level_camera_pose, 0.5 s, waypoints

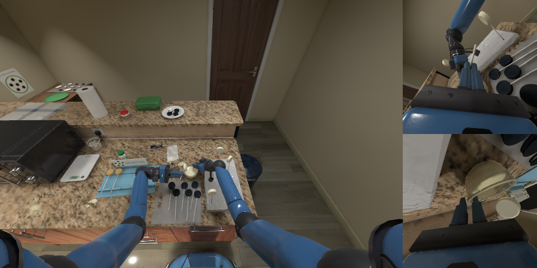R -40 802 527, -63 63 46, -70 -22 -68, 16. L -117 721 409, 99 12 3, -9 86 -50, 3. Base. Camera 1776, 0 69 72, 100 0 0
R490700382437563546430478432016 L471680352599512503491586450003 B500500500

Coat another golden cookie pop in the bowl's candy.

R490701382437563545430478432016 L471680352599512503491586450006
